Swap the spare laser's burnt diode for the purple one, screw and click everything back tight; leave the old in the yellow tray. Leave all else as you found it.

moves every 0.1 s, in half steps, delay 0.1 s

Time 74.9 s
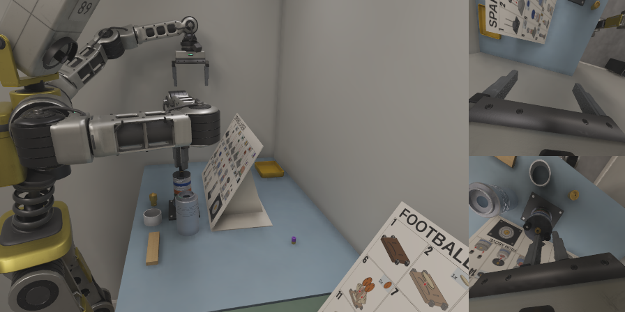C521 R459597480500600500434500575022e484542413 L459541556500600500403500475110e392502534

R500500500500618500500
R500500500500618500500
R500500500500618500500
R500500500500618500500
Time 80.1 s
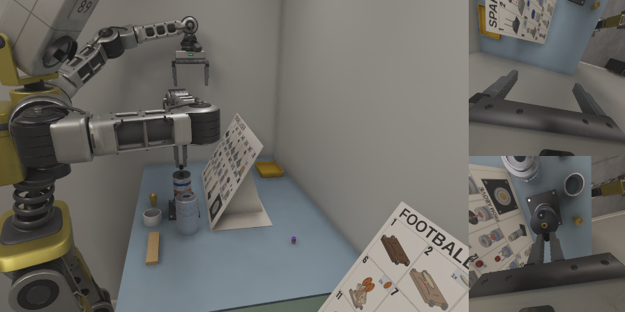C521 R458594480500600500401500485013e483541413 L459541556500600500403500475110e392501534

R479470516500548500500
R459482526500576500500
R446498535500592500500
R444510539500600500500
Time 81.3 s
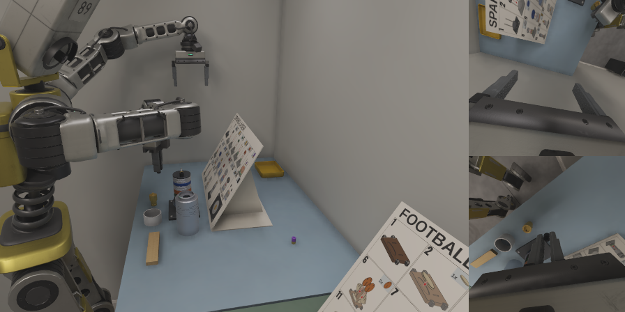C521 R435608497500600500526500597013e470545434 L459541556500600500403500475110e392502534

R492570506500604500500
R495570503500602500500
R496562502500588500500
R498552501502568499500
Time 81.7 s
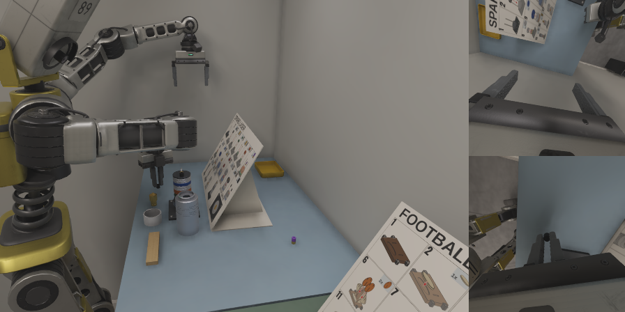C521 R433623498500600500585501552013e467553436 L459541556500600500403500475110e392502534

R500540500502538499500
R500526500500514500500
R500514500
hold
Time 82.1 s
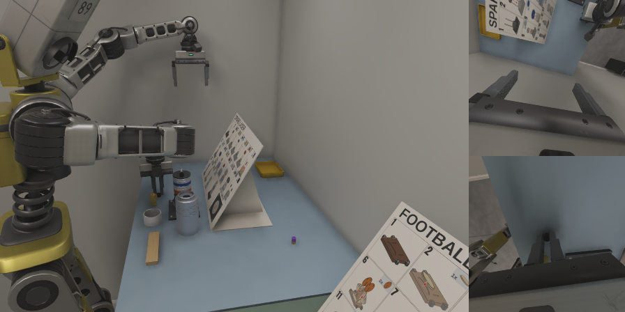C521 R433631498500600500596500530013e466559436 L459541556500600500403500475110e392502534

hold
hold
R500504500500498500514
hold
hold
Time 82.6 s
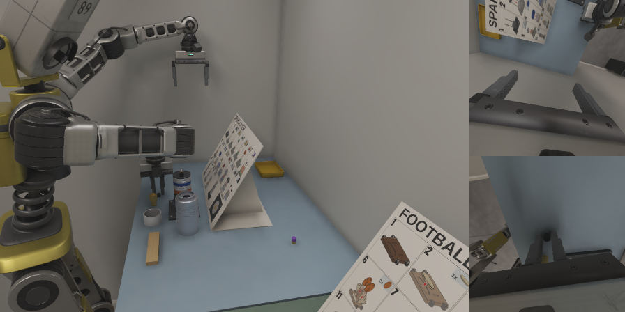C521 R433631498500600500595500530027e466559436 L459541556500600500403500475110e392502534

hold
hold
hold
R500478500500514500500
R502456499500532500500
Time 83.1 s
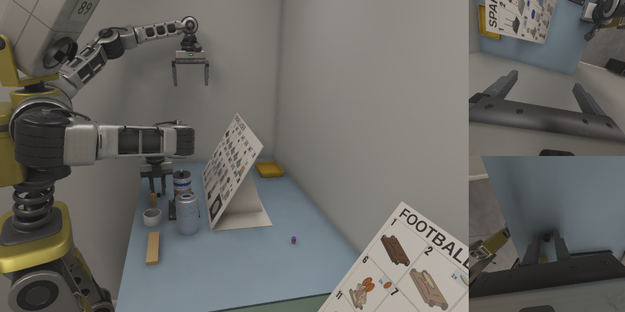C521 R433630498500600500596500526027e466558436 L459541556500600499403500475110e392502534

R504438498500558500500
R504426495500582500500
R507420492500594500500
R511420487500598500500
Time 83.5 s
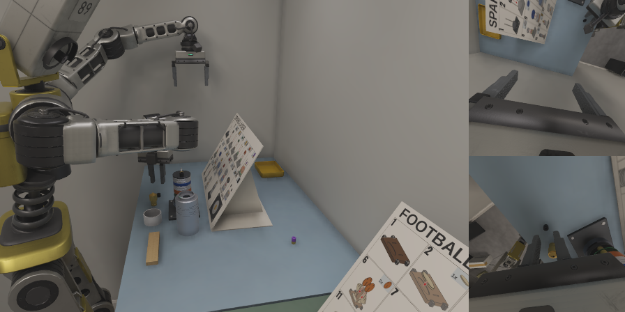C521 R433616497500600501598500480027e468553435 L459541556500600499403500475110e392502534

R519422481498600501500
R525426475498600501500
R534434466500598500500
R541444458500598500500
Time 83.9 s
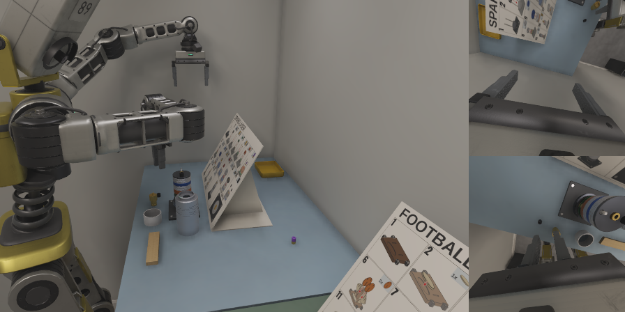C521 R439598492500600501551500414027e475544428 L459541556500600499403500475110e392502534

R547458452498598501500
R553470447498598501500
R557480445500598500500
R556486443500598500500
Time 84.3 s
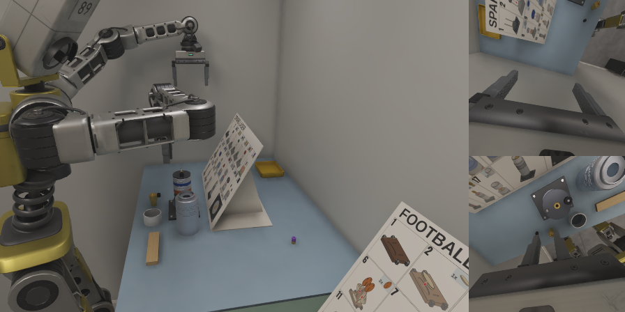C521 R450591480500600501479501402027e482540415 L459541556500600499403500475110e392502534

R553494445498592501500
R547504452498582501500
R532516470498558501500
R515520485498534501500
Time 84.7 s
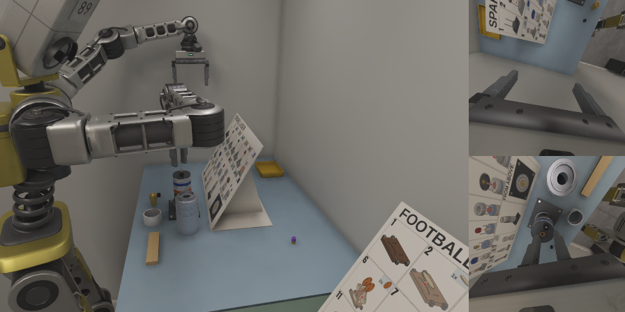C521 R460591470500600501428500430027e487541403 L459541556500600500403500475110e392502534

R504514495499514498500
hold
R498500501500500500500
hold
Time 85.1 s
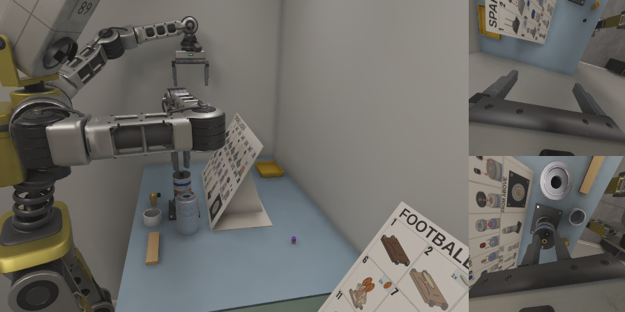C521 R460593470500600500424500435027e487541402 L459541556500600500403500475110e392502534

R501500502
hold
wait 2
R500510500
R500518500500498500500
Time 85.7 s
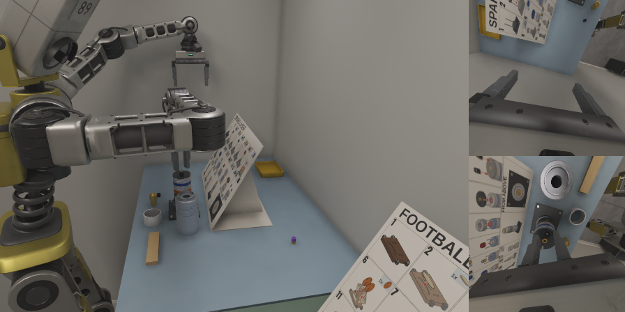C521 R461593470500600500424500435027e487542402 L459541556500600500403500475110e392502534

R500520500
R500518500
R499512498
hold
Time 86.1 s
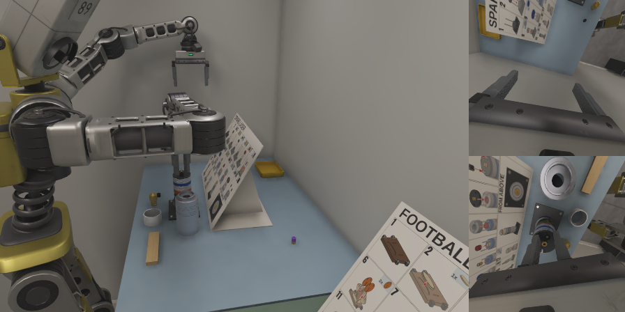C521 R461597470500600500424500435027e487543402 L459541556500600500403500475110e392502534

hold
hold
R503500501500500500473
hold
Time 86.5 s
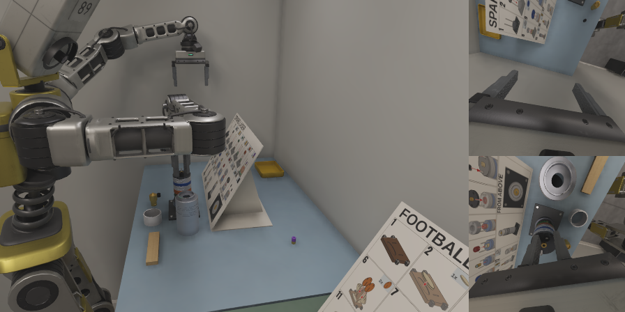C521 R461597470500600500424500435021e487544402 L459541556500600500403500475110e392502534

hold
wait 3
R500500500500452500500
R500498500500402500500
R500498500500384500500
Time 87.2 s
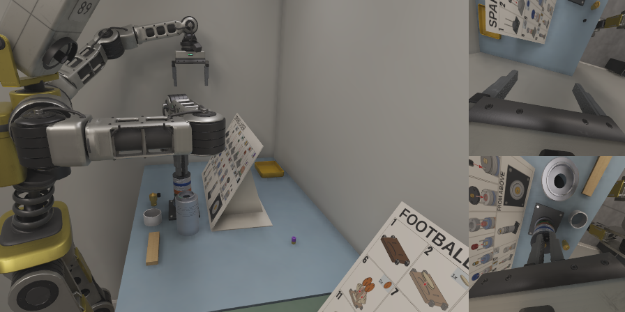C521 R461597470500600500443500418012e487544402 L459541556500600500403500475110e392502534

R500498500500382500500
R500498500500382500500
R500498500500382500500
R502498499500382500500
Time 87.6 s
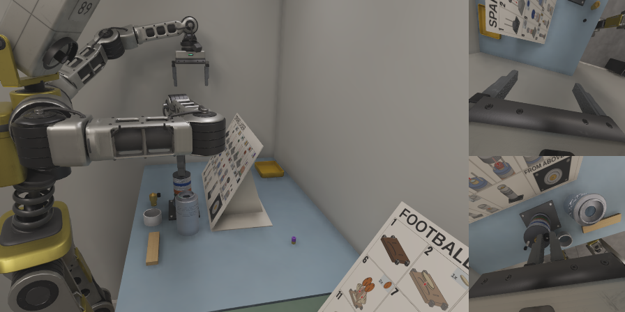C521 R461597470500600500527500404012e487544403 L459541556500600499403500475110e392502534

R502498499500382500500
R502498499500382500500
R502498499500382500500
R502498499500382500500
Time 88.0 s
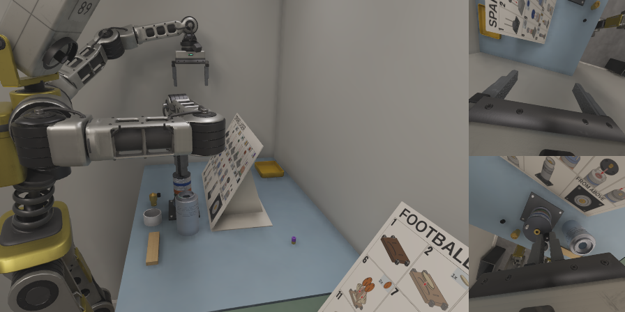C521 R461597470500600500592500460012e487544403 L459541556500600499403500475110e392502534

R502498499500382500500
R502498499500382500500
R504498498500384500500
R504498498500384500500
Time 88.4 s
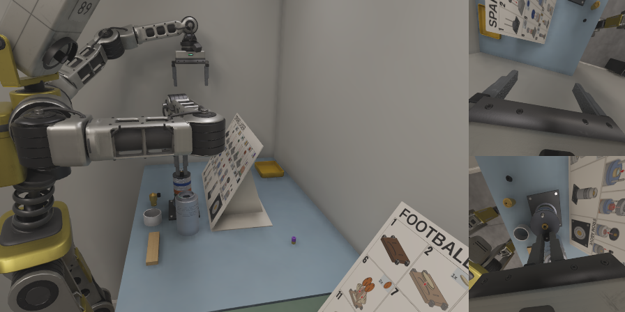C521 R460597470500600500593500536012e487544403 L459541556500600500403500475110e392502534

R504498498500382500500e500492500
R504498498500382500500
R504498498500382500500
R504498498500382500500
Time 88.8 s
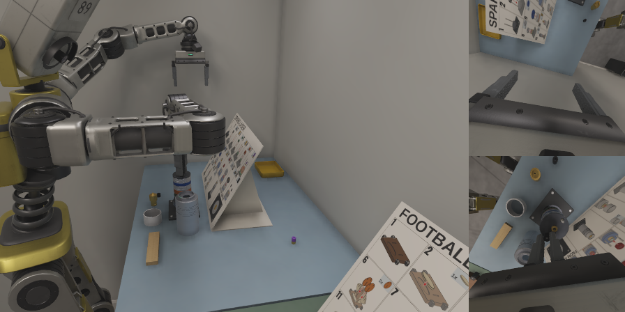C521 R460597470499600500521500598012e487544402 L459541556500600500403500475110e392502534

R504498498500384500500
R504498500502384499500
R504498500502382499500
R503500501501382497500
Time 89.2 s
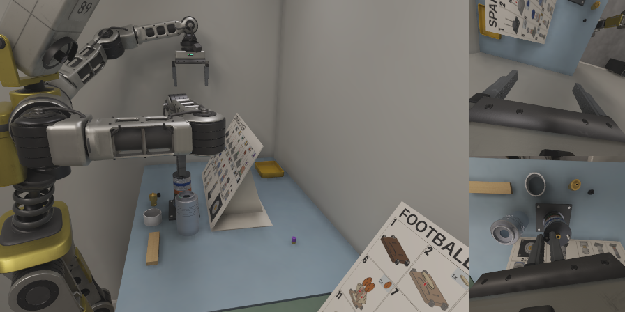C521 R460597470499600500437499578012e487544402 L459541556500600500403500475110e392502534

R503500501499382498500
R503500501500382500500
R503500501500392500500
R503500501500432500500
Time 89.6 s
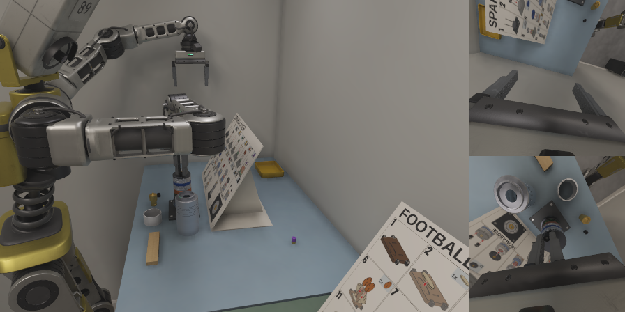C521 R460597470500600500400500501012e487544402 L459541556500600500403500475110e392502534

R503500501500484500510
R503500501502546499500
R500500500500594500500
R499500498500614500500e499494503
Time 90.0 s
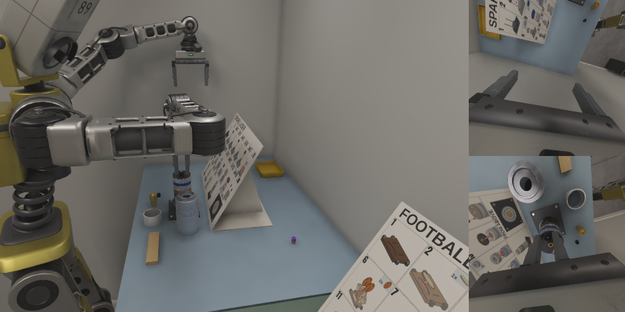C521 R461597470500600500400500506022e487544402 L459541556500600500403500475110e392502534

R500500500500616500500
R500500500500618500500
R500500500500618500500
R500500500500618500500
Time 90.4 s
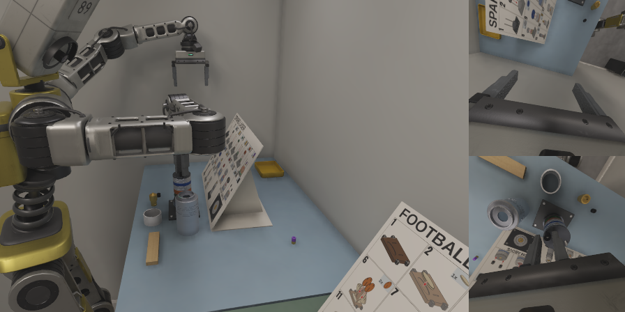C521 R461597470500600500442500581022e487543402 L459541556500600500403500475110e392502534

R500500500500618500500
R500500500500618500500
R500500500500618500500
R500500500500618500500e502492499
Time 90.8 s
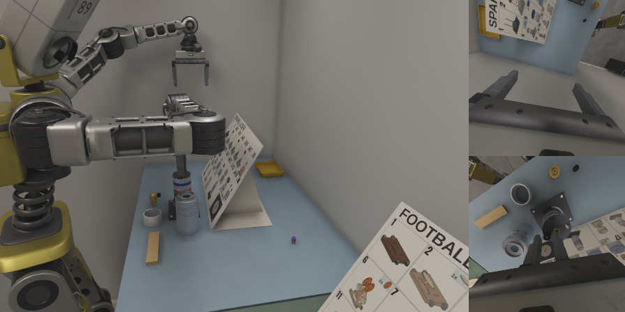C521 R461597470500600500526500597022e487544402 L459541556500600500403500475110e392502534

R500500500500616500500
R500498500500616500500
R498498501500618500500
R500500500500618500500
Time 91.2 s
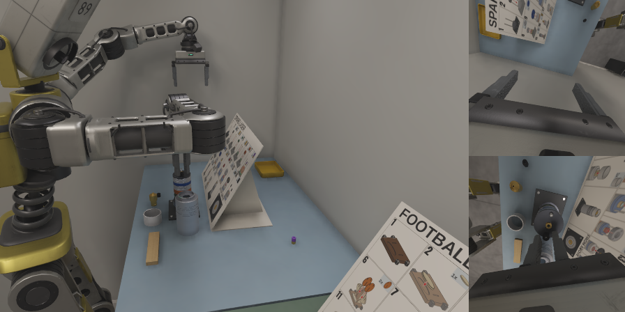C521 R461597470500600500591500541022e487543403 L459541556500600499403500475110e392502534

R500502500500618500500
R500500500500618500500
R500500500500618500500
R500500500500618500500
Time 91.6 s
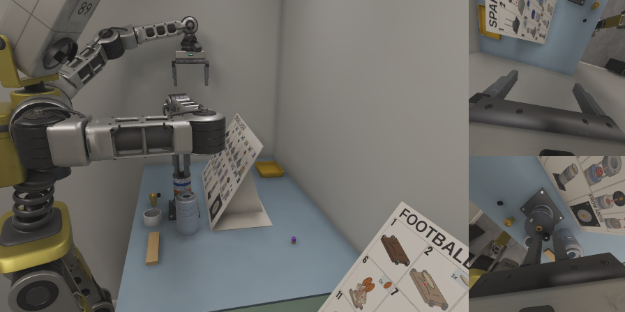C521 R461597470500600500594500465022e487543402 L459541556500600500403500475110e392502534

R500500500500618500500
R500500500499618498500
R500500500499618498500
R500500500500616500500
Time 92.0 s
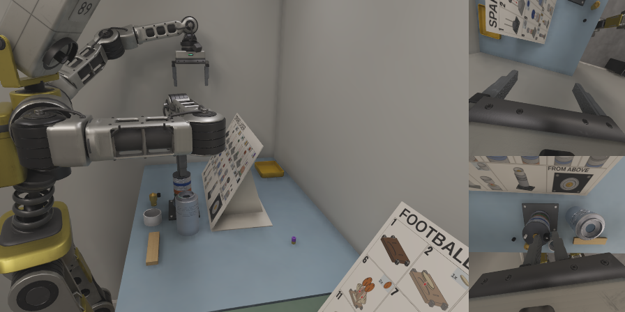C521 R461597470500600500522500402022e487544403 L459541556500600500403500475110e392502534

R500500500500608500500
R500500500500568500500
R500500500500518500478
R500500500500456500500
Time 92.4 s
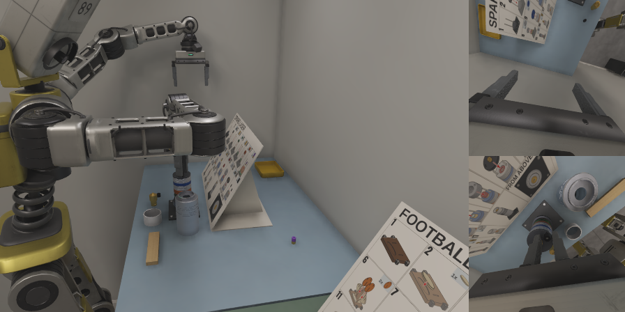C521 R461597470500600500460500408022e487544402 L459541556500600500403500475110e392502534

R500500500500406500500
R500500500500384500500
R500500500500382500500
R500500500500382500500
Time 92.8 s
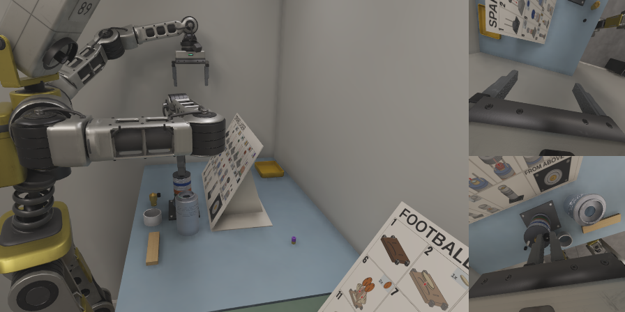C521 R461597470500600500516500401013e487544403 L459541556500600500403500475110e392502534

R499500498500382500500
R501500497500382500500e501492497
R501500497500382500500
R501500497500382500500
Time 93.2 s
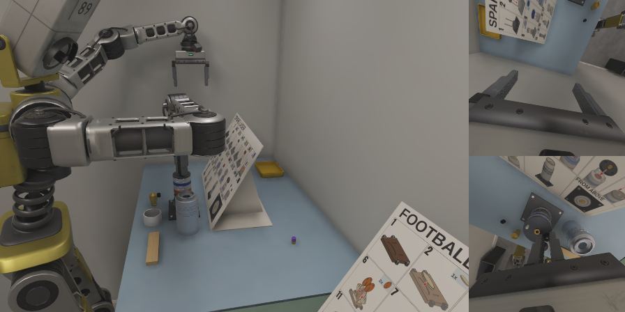C521 R461597470500600500587500450013e487544403 L459541556500600499403500475110e392502534

R501500497500384500500
R501500497500384500500
R503500496500382500500
R504500498499382498500
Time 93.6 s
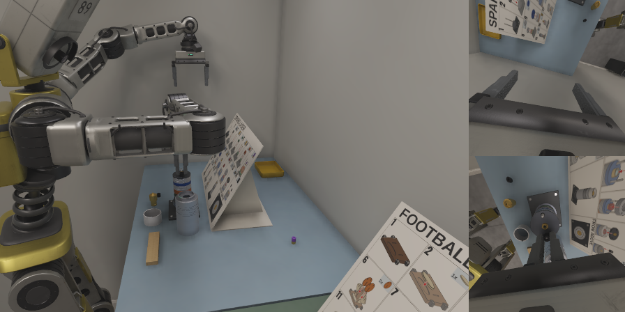C521 R460597470500600501594500535013e487544402 L459541556500600499403500475110e392502534

R504500498499382498500
R504500498499382498500
R504500498500384500500
R504500498500384500500
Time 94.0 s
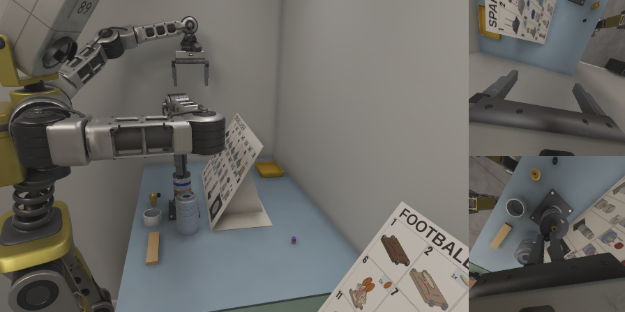C521 R460597470500600500531500595013e487544402 L458541556500600500403500475110e392502534

R504500500499382498500
R504500500499382498500
R504500500500382500500
R504500500500382500500
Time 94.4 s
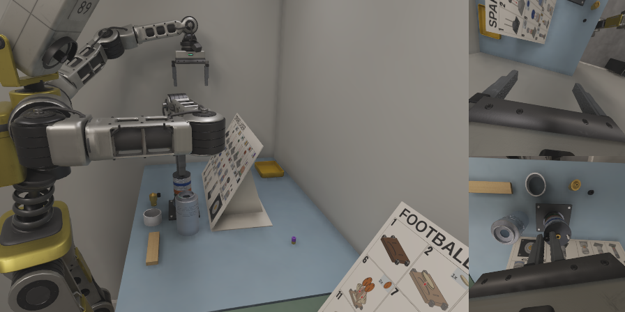C521 R460597470500600500446500584013e487544402 L459541556500600500403500475110e392502534

R503500501502384499500
R503500501502384499500
R503500501502390499500
R503500501500430500500
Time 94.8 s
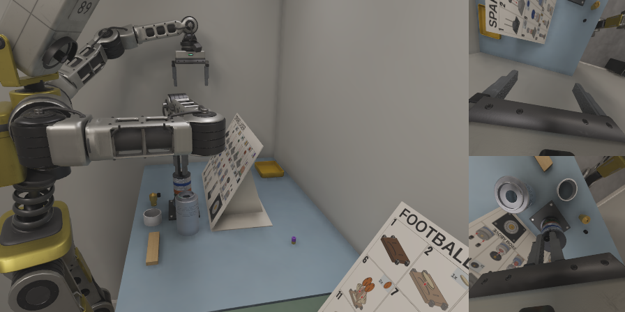C521 R460597470500600500400500501013e487544402 L459541556500600500403500475110e392502534

hold
hold
hold
R501500502500550500510
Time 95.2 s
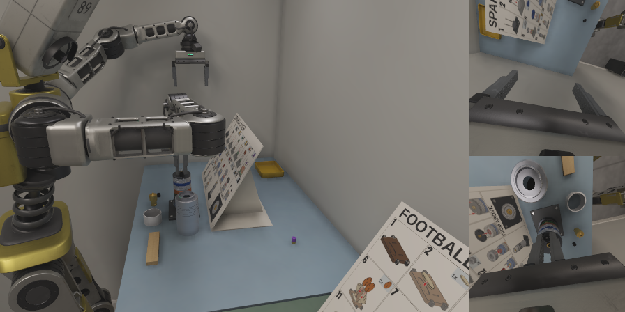C521 R461597470500600500402500481013e487544402 L459541556500600500403500475110e392502534

R501500502500600500500e502490499
R503500501500618500500
R503500501499620498500
R503500501499620498500
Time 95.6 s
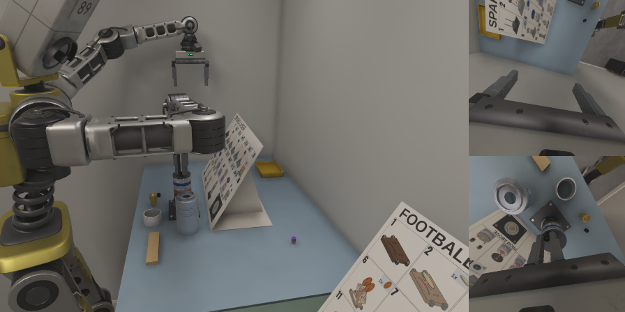C521 R461597470500600500412500547023e487543402 L458541556500600500403500475110e392502534

R500500500500620500500
R498500501500618500500
R500500500500618500500
R500500500502618499500
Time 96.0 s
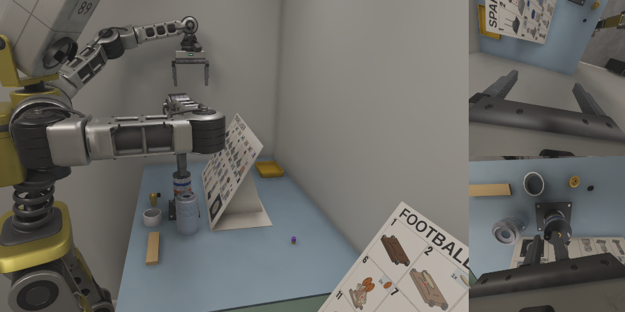C521 R461597470500600499482501598023e487543403 L459541556500600500403500475110e392502534

R500500500502618499500
R500500500500616500500
R500500500500618500500
R500500500500618500500
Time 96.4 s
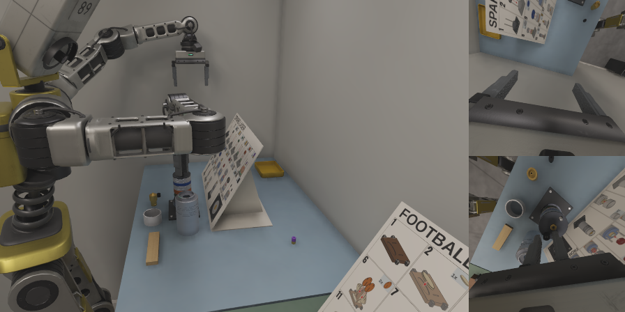C521 R461597470500600500556500583023e487543402 L459541556500600500403500475110e392502534

R500500500500618500500
R500500500500618500500
R500500500500618500500
R500500500500616500500
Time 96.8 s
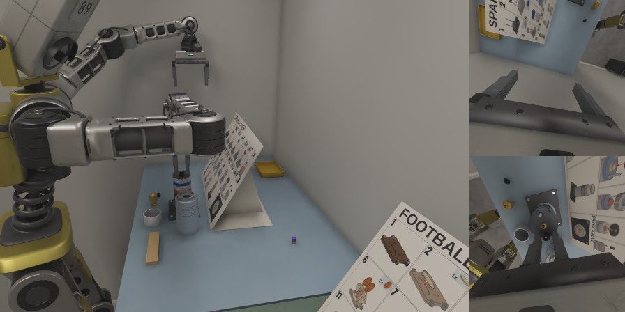C521 R461597470500600500600500509023e487544402 L459541556500600500403500475110e392502534

R500500500500616500500e499494503
R500500500500618500500
R500500500500618500500
R500500500500618500500
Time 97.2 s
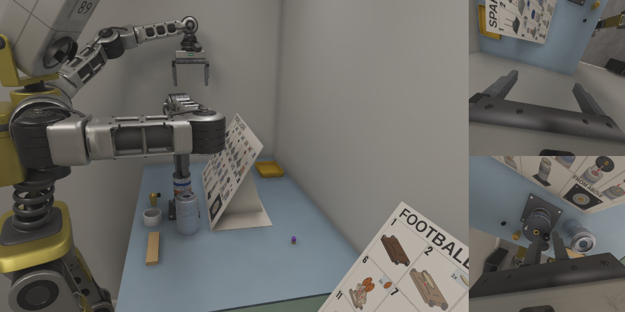C521 R461597470500600500562500421023e487543402 L459541556500600500403500475110e392502534

R500500500500618500500
R500500500500618500500
R500500500500610500500
R500500500500568500500
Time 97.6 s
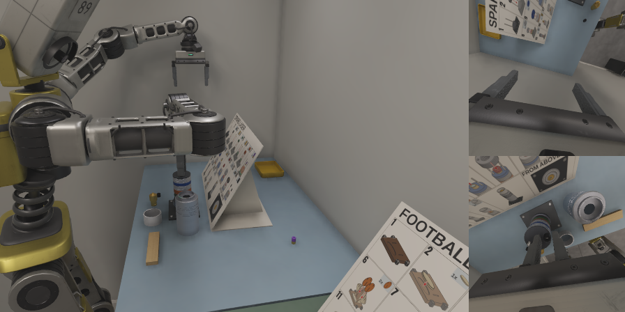C521 R461597470500600500479500402023e487544402 L459541556500600500403500475110e392502534

R500500500500516500477
R500500500500454500500
R500500500500406500500
R500500500500386500500
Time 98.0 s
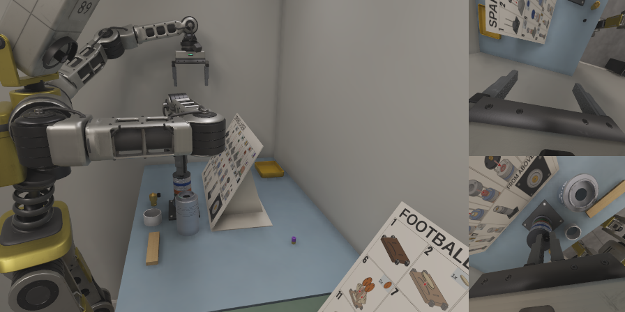C521 R461597470500600500474500403013e487544402 L459541556500600500403500475110e392502534

R500500500500384500500
R500500500500382500500
R499500498500382500500
R501500497500382500500
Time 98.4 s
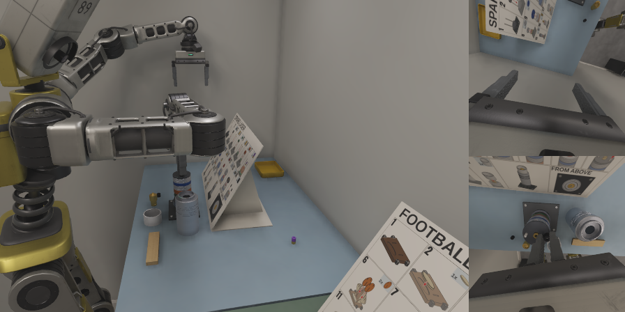C521 R461597470500600500566500425013e487544403 L459541556500600499403500475110e392502534

R501500497500382500500e503490496
R501500497500382500500
R501500497500382500500
R503500496500382500500
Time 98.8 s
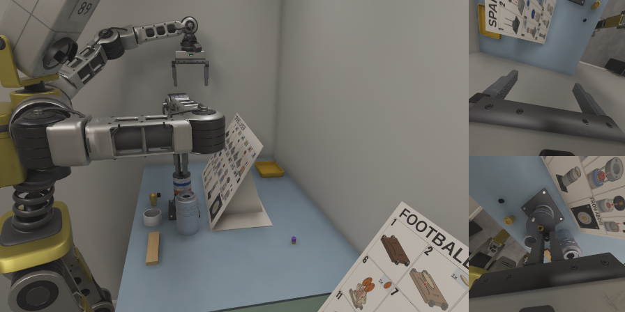C521 R460597470500600500600500503013e487543403 L458541556500600499403500475110e392502534

R503500496500382500500
R504500498499384498500
R504500498499384498500
R504500498500382500500
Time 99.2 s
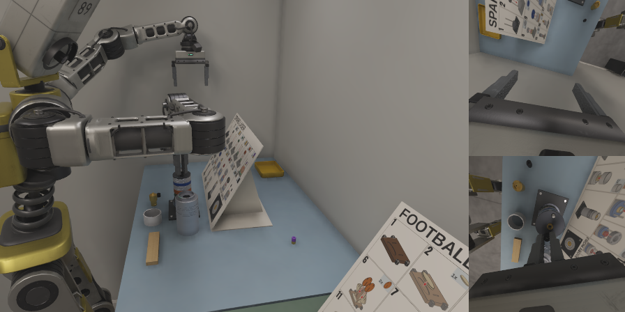C521 R460597470500600500561500579013e487543403 L458541556500600500403500475110e392502534

R504500498500382500500
R504500498499382498500
R504500500499382498500
R504500500500384500500
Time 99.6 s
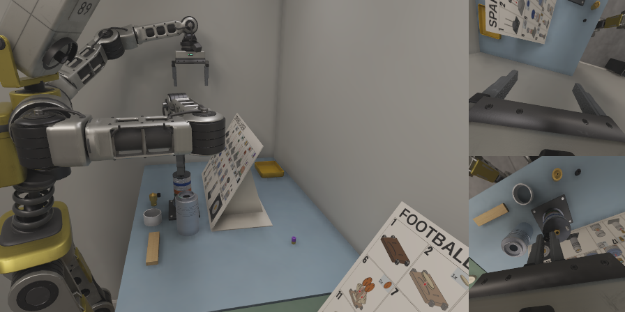C521 R460597470500600500476500597013e487544403 L459541556500600500403500475110e392502534

R504500500500384500500
R504500500502382499500
R504500500502382499500
R503500501502382499500
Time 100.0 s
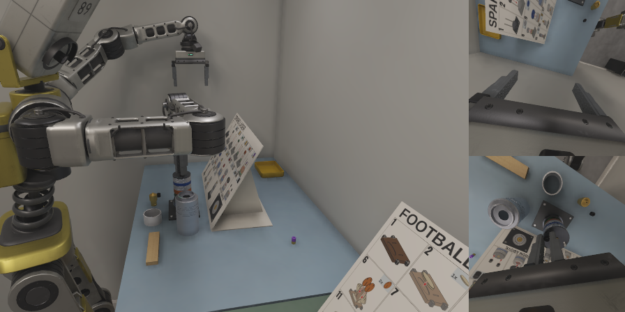C521 R460597470500600500410500543013e487544402 L458541556500600500403500475110e392502534

R503500501500390500500
R503500501500432500500
R503500501500484500510e502490499
R503500501500546500500
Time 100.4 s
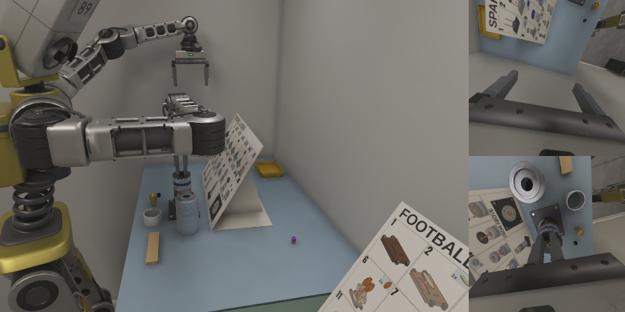C521 R460597470500600500402500482013e487543402 L459541556500600500403500475110e392502534

R501500502500594500500
R498500501500614500500
R498500501500618500500
R500500500500618500500
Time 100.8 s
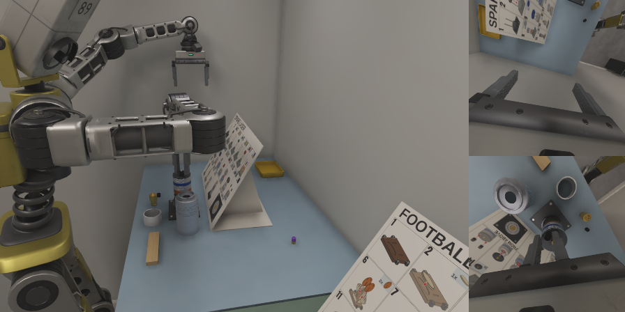C521 R461597470500600500412500548023e487543402 L459541556500600500403500475110e392502534

R500500500500618500500
R500500500500618500500
R500500500500618500500
R500500500500618500500
